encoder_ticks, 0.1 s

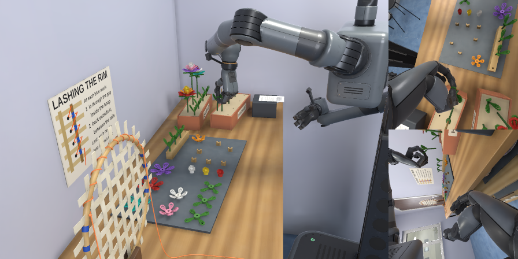R joints -43 15 -10 111 -75 83 -160, 217 -56 941, -34 83 44, 64 55 -53, 50, tips 17 13 124, 27 79 125, 6 80 125, -16 80 121. L joints 103 55 -104 94 -75 71 27, 551 90 1011, 58 -22 -79, 68 -41 61, 0, tips 17 -36 107, 24 -52 109, 6 -44 67, -13 -41 60. Torso joints 683. Base. Camera -26 1328 1491, 45 -79 -41, -88 -47 -5
1556,2222,1933,3309,1191,2988,225,50,17,13,124,27,79,125,6,80,125,-16,80,121,3221,2672,864,3121,1194,2856,2352,0,17,-36,107,24,-52,109,6,-44,67,-13,-41,60,683,0,0,2048

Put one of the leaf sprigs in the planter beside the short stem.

1556,2222,1932,3309,1191,2987,226,50,17,13,124,27,79,125,6,81,125,-16,80,121,3230,2621,876,3130,1199,2863,2402,0,18,-40,106,24,-49,108,6,-44,67,-13,-41,60,683,0,0,2048
